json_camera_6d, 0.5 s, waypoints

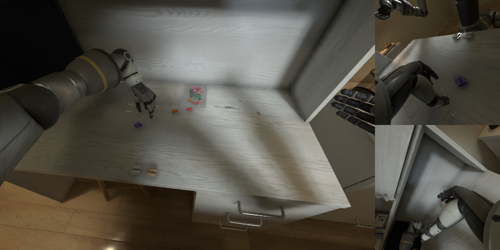R 297 -40 267, -90 -39 18, 35 -41 85, 81, tips 13 -10 103, 18 89 104, 3 90 105, -11 90 102, -24 88 86. L -166 -47 611, -8 71 70, -82 -44 36, 32, tips 12 -9 105, 13 -69 105, 5 -37 62, -8 -34 55, -18 -33 50. Camera 1231, 0 -63 -77
{"right": {"position": [0.297, -0.040, 0.267], "rotation": [0.255, -0.827, -0.501, 0.346, -0.406, 0.846], "gripper": 0.081, "thumb": [0.013, -0.010, 0.103], "index": [0.018, 0.089, 0.104], "middle": [0.003, 0.090, 0.105], "ring": [-0.011, 0.090, 0.102], "little": [-0.024, 0.088, 0.086]}, "left": {"position": [-0.166, -0.047, 0.611], "rotation": [-0.566, 0.543, -0.620, -0.820, -0.444, 0.360], "gripper": 0.032, "thumb": [0.012, -0.009, 0.105], "index": [0.013, -0.069, 0.105], "middle": [0.005, -0.037, 0.062], "ring": [-0.008, -0.034, 0.055], "little": [-0.018, -0.033, 0.050]}}

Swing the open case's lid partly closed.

{"right": {"position": [0.297, -0.040, 0.267], "rotation": [0.255, -0.827, -0.501, 0.346, -0.406, 0.846], "gripper": 0.081, "thumb": [0.013, -0.010, 0.103], "index": [0.018, 0.089, 0.104], "middle": [0.003, 0.090, 0.105], "ring": [-0.011, 0.090, 0.102], "little": [-0.024, 0.088, 0.086]}, "left": {"position": [-0.165, -0.033, 0.629], "rotation": [-0.565, 0.543, -0.621, -0.821, -0.444, 0.359], "gripper": 0.032, "thumb": [0.012, -0.009, 0.105], "index": [0.013, -0.069, 0.105], "middle": [0.005, -0.037, 0.062], "ring": [-0.008, -0.034, 0.055], "little": [-0.017, -0.033, 0.050]}}
